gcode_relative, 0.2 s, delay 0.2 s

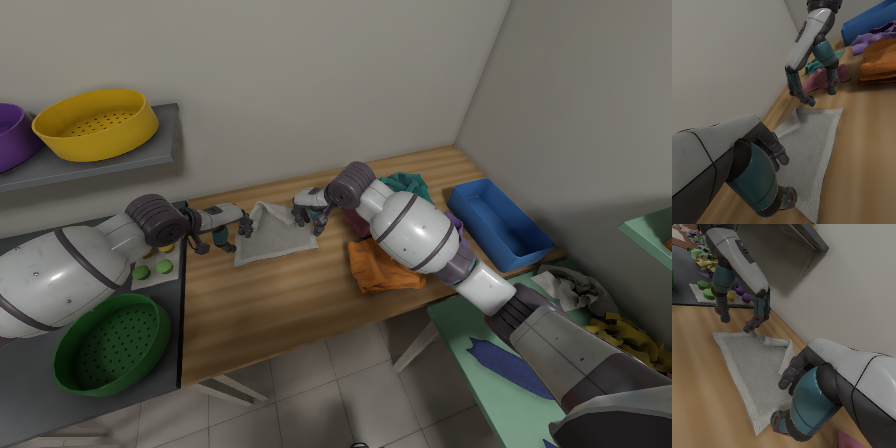R 651 9 77, -1 7 -100, 75 66 4, 36, tips 22 30 153, 29 86 155, 5 86 155. L 625 217 77, 6 -2 -100, -82 56 -6, 36, tips 21 -30 153, 29 -87 155, 6 -86 154. Base. Head -7 51. Camera 155 -9 695, 62 -8 -78, -12 -99 0

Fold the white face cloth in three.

T1 G91 G1 X-4.3 Y2.3 Z-9.1 A-0.9 B-0.4 C2.6 S36.3
T2 G91 G1 X-2.1 Y2.0 Z-8.5 A0.1 B0.2 C-1.5 S36.3
